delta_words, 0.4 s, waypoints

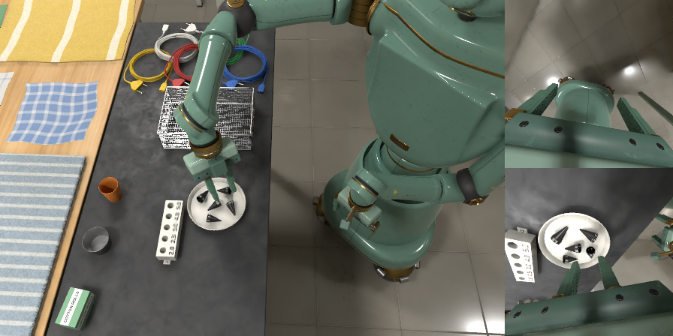R -98 850 458, 18 93 -33, 87 0 49, 34. L 246 1105 490, 0 100 0, -67 0 74, 110. Camera 1774, -3 85 52, 100 4 0

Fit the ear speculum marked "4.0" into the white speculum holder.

R right 11 down 40 near 15 tipaway 0 L right 0
